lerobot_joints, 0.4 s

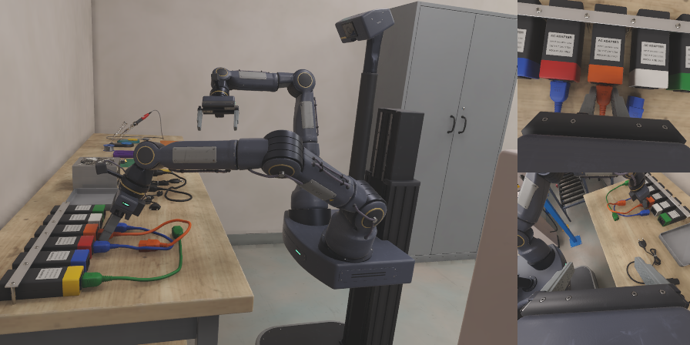R joints -1 3 -3 87 27 83 101, 422 -165 246, 14 72 -68, 97 -25 -7, 110. L joints 7 57 32 51 121 -58 25, 741 188 18, 48 0 -88, 0 -100 0, 25. Torso joints 385. Camera 632 1135 411, -26 -94 -23, -96 25 7
{"right_j1.pos": -1.5, "right_j2.pos": 2.9, "right_j3.pos": -3.2, "right_j4.pos": 87.4, "right_j5.pos": 27.2, "right_j6.pos": 82.7, "right_j7.pos": 101.1, "right_grip.pos": 100, "left_j1.pos": 7.4, "left_j2.pos": 57.1, "left_j3.pos": 32.4, "left_j4.pos": 51.4, "left_j5.pos": 121.5, "left_j6.pos": -57.9, "left_j7.pos": 25.2, "left_grip.pos": 23, "t1.pos": 385.3}

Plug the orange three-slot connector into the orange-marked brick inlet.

{"right_j1.pos": -1.4, "right_j2.pos": 3.1, "right_j3.pos": -3.3, "right_j4.pos": 87.2, "right_j5.pos": 27.2, "right_j6.pos": 82.7, "right_j7.pos": 101.0, "right_grip.pos": 100, "left_j1.pos": 7.3, "left_j2.pos": 57.3, "left_j3.pos": 32.4, "left_j4.pos": 51.0, "left_j5.pos": 121.5, "left_j6.pos": -58.2, "left_j7.pos": 25.0, "left_grip.pos": 34, "t1.pos": 385.3}
